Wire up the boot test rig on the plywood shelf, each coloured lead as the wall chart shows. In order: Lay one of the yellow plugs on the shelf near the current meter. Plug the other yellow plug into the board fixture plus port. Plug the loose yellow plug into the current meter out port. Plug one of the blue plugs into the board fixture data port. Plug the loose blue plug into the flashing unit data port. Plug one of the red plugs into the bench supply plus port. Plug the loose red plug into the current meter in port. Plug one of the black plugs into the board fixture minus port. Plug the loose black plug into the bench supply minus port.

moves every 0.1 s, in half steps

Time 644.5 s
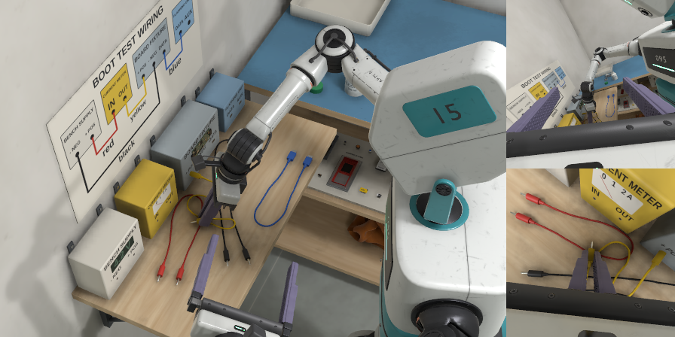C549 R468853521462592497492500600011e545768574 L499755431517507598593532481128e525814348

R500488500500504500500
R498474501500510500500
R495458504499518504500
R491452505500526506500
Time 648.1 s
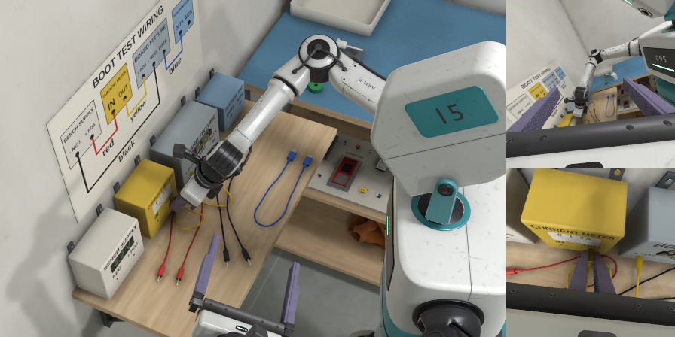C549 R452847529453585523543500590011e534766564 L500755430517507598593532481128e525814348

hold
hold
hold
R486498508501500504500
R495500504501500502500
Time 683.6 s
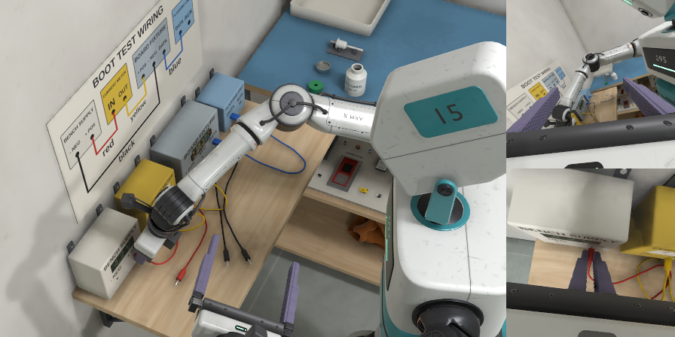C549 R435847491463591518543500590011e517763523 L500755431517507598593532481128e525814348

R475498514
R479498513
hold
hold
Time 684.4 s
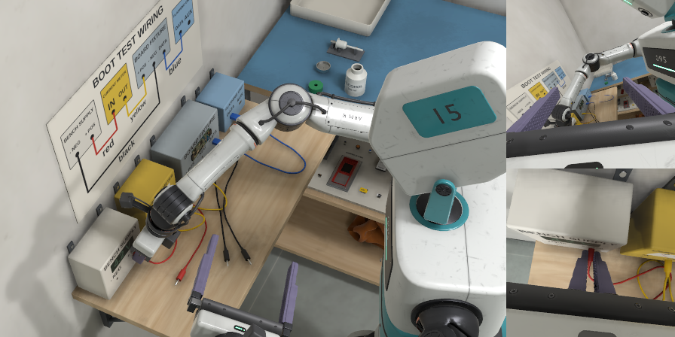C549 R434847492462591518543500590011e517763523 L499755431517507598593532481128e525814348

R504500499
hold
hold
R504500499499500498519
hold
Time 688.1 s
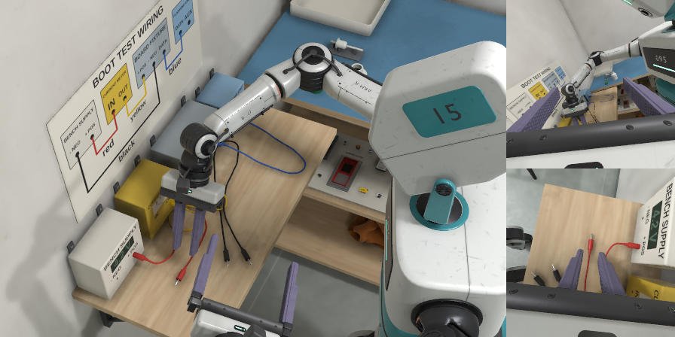C549 R460840491484592463408500539030e531769560 L499755431517507598593532481128e525814348

hold
hold
R498508494
R495518489
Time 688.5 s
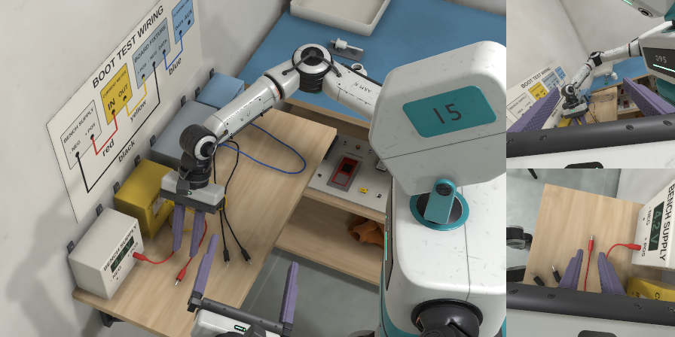C549 R460842490484592464408500539030e531769560 L499755431517507598593532481128e525814348

R492534479e484508480
R488544472
R491544476500500500500
R494540485
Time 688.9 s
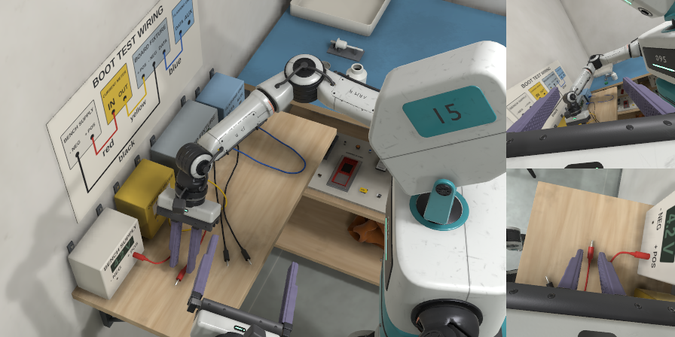C549 R458851486485592464408500539030e527772555 L499755431517507598593532481128e525814348

R495530491
R498522494
R499510498
hold
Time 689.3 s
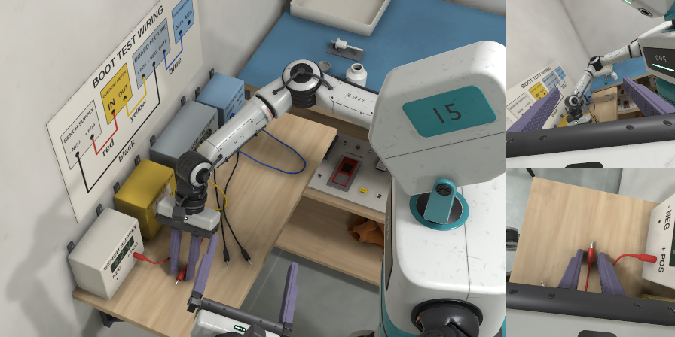C549 R458854484485592464408500539030e526775554 L499755431517507598593532481128e525814348

hold
R500500500500500500470
hold
hold
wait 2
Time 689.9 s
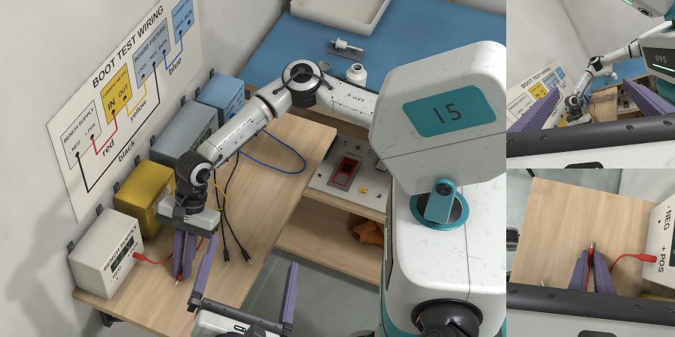C549 R458854485485592464408500539012e526775554 L499755431517507598593532481128e525814348

hold
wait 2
R500488500500504500500
R501474502500508500500
R497460505500516500500
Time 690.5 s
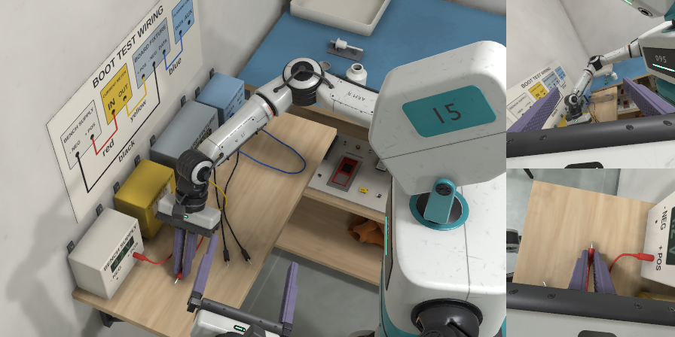C549 R458852485483592464409500542012e526773554 L499755431517507598593532481128e525814348

R496454507500524500500
R498462513499530498500
R497478520499534498500
R496488522500536500500
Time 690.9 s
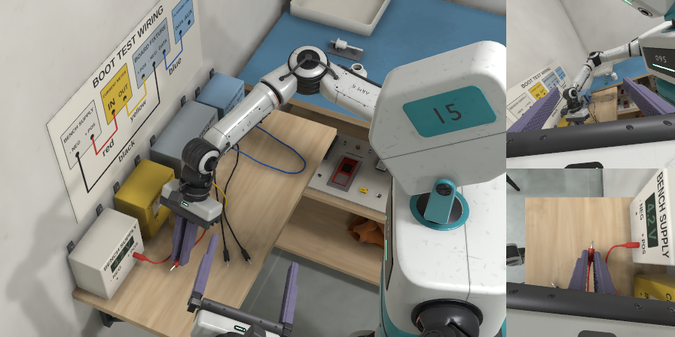C549 R457844488477592468420501561012e529767557 L499755431517507598593532481128e525814348

R496488522500538500500
R498488521500538500500e509470503
R497490524500536500500e509470502
R497492524500536500500
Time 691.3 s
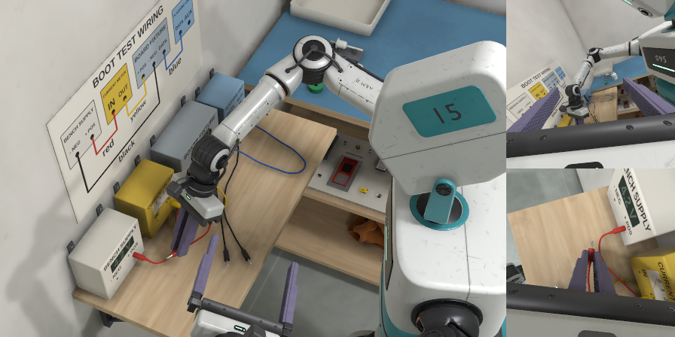C549 R456842492468592476440500580012e531761558 L499755431517507598593532481128e525814348

R499492523500536500500
R499494523502538499500
R499496523502538499500
R499498523500536500500
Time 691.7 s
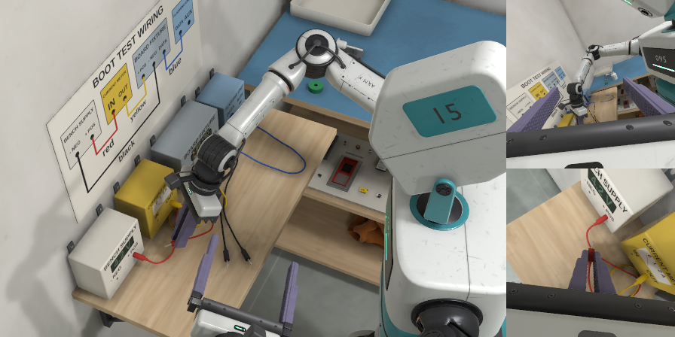C549 R456840498463592486465500594012e532757558 L499755431517507598593532481128e525814348

R499498523500536500500
R499500523500538500500
R499502523500538500500
R501504523500536500500
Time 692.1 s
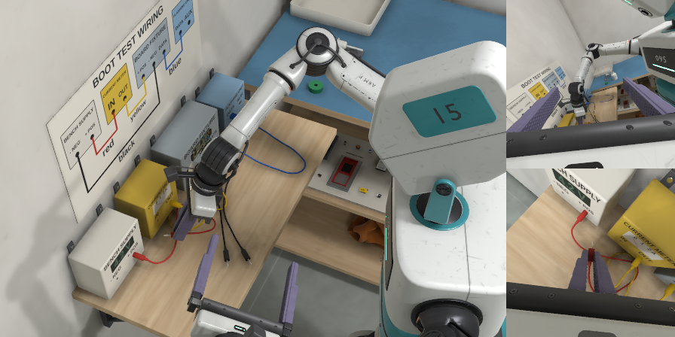C549 R455840503460592497493500600012e532755556 L499755431517507598593532481128e525814348

R501504525500536500500
R501504525502538499500e495486483
R499504523502536499500e492488481
R498508521500534500500e491496484
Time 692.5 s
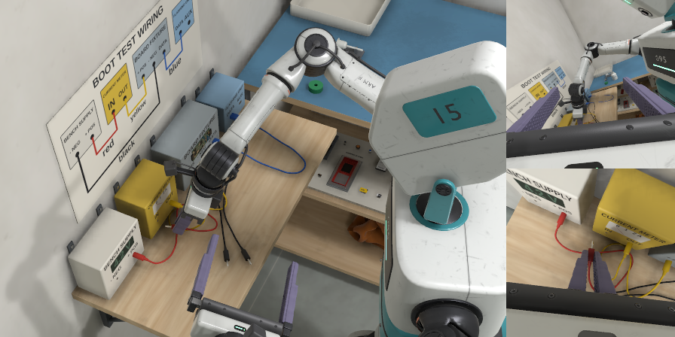C549 R456841508461592508520500598012e531753553 L499755431517507598593532481128e525814348

R497512518500532500500
R494518514500526500500
R489522512500522500500
R488522510500514500500
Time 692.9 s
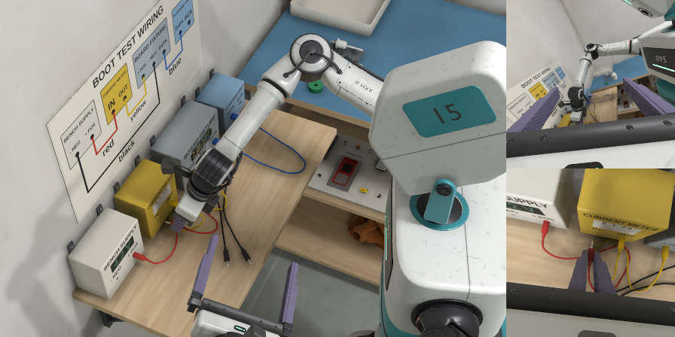C549 R454845511464592515540500592012e528754550 L499755431517507598593532481128e525814348

R488516508500508500500
R491510505
hold
hold
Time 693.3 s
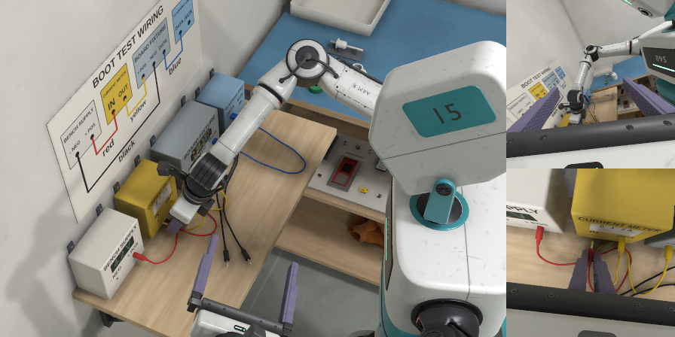C549 R452847512464592517543500590012e527756549 L499755431517507598593532481128e525814348

hold
R498498501
R494498502500502500500
R490500503
R490500503
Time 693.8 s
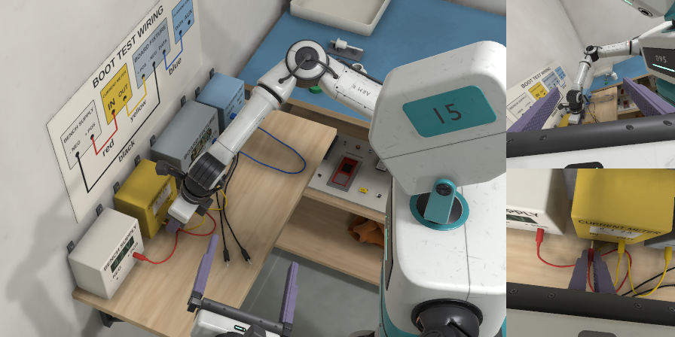C549 R451847513464592517544500590012e526756548 L499755431517507598593532481128e525814348

R491500505
R491500505
R491500505
R491500505
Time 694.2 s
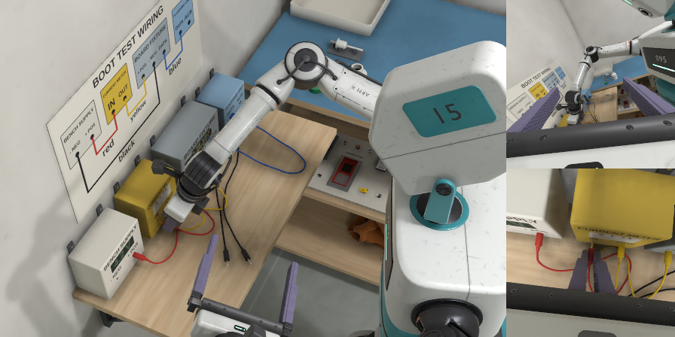C549 R449847514464592517544500590012e526757548 L499755431517507598593532481128e525814348

R489500505502500501500
R489498505
R487498506501500502500
R485500506
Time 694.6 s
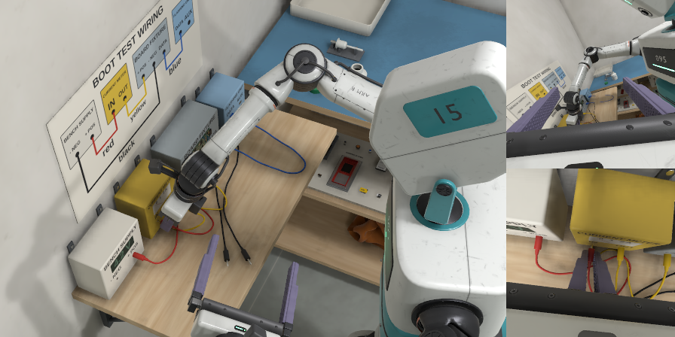C549 R448847514465592518544500590012e525758547 L499755431517507598593532481128e525814348

R485500506501500504500
R485498506
R482498510
R480498510
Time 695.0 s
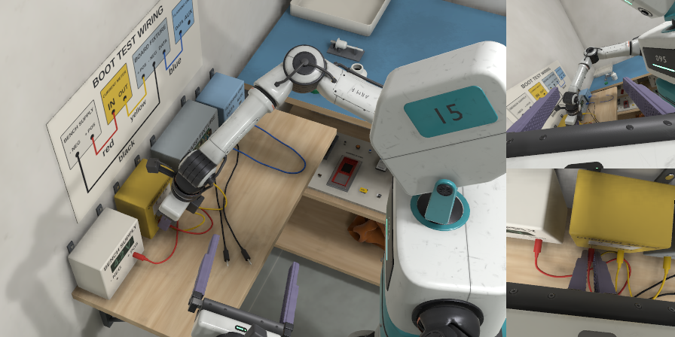C549 R447847515465592518544500590012e525758547 L500755431517507598593532481128e525814348

R478498511502500506500
R476498511
R478498511
hold
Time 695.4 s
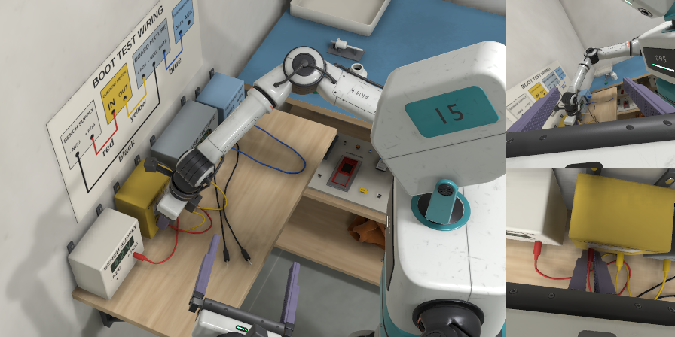C549 R446847515465592518544499590012e525759546 L500755431517507598593532481128e525814348

R478498511502500508500
hold
hold
R487498506502500506500
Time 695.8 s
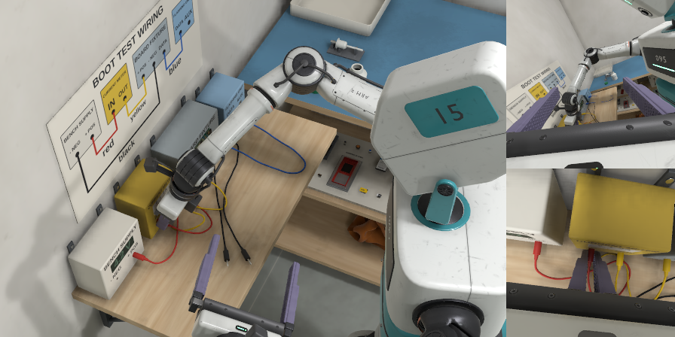C549 R446847515465592518544499590012e525759546 L500755431517507598593532481128e525814348

R495498504501500504500
R500500500501500502500
R504500499
R504500499500500500500
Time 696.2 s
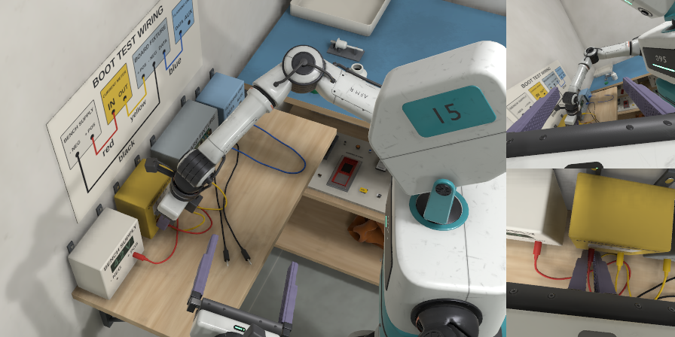C549 R446847515464592518544500590012e525758547 L499755431517507598593532481128e525814348

hold
hold
R504498499500500500518
hold
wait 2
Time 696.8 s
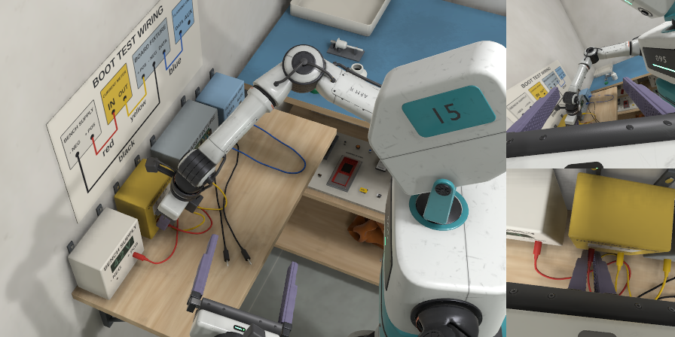C549 R446847515464592518544500590012e525758547 L499755431517507598593532481128e525814348

hold
R502500499
R502500499
R505490496
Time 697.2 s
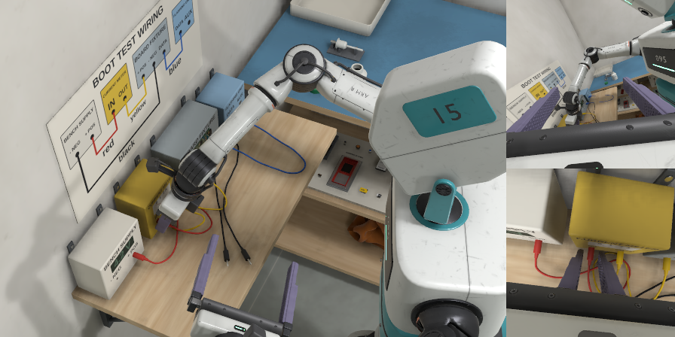C549 R446847515464592518544500590030e525758547 L499755431517507598593532481128e525814348

R509476495
R516460491500494500500
R524454489499488498500
R524468491499476498500e524476524
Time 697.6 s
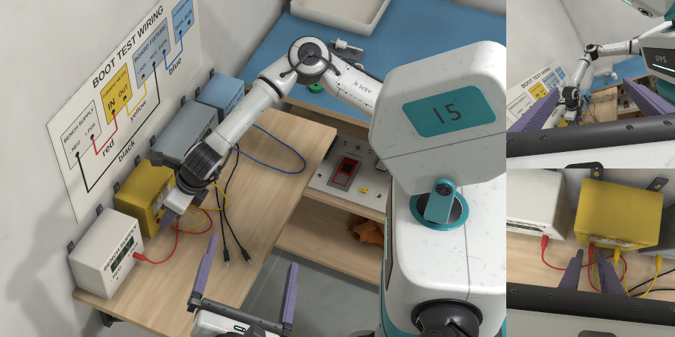C549 R450840513464592516540500592030e528754550 L499755431517507598593532481128e525814348

R521488492500468500500
R517498493500464500500
R517498493499462498500
R519498492499462498500
